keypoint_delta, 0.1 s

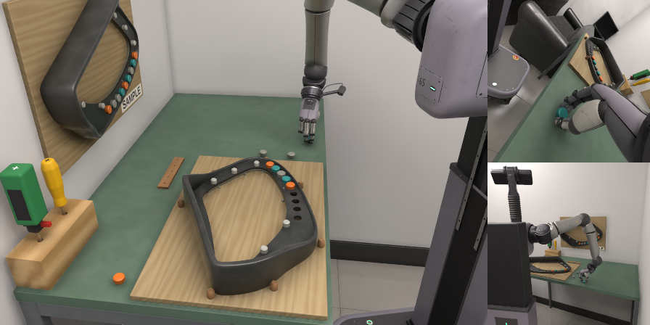R 192 567 1156, 0 100 0, -31 0 -95, 17, tips 13 23 105, 20 52 106, 5 53 106, -8 34 55. Base. Camera 583, -1 49 87, 100 1 0

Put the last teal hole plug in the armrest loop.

R500500500495500486505500514t501506498i499498498m500498498r500500499 B500500500
